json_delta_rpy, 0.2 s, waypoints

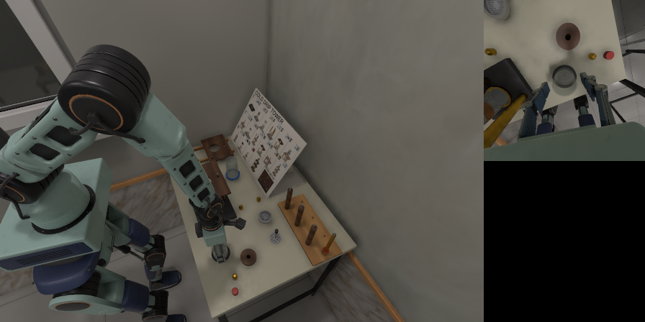R 392 -86 81, 0 0 -100, 0 -100 0, 76. Base. Camera 424 -428 874, 12 66 -74, 97 -23 -4

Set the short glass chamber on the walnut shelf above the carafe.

{"arm": {"position": {"x": -0.3, "y": -0.4, "z": -2.9}, "rotation": {"roll": -0.1, "pitch": -0.2, "yaw": 0.0}}}
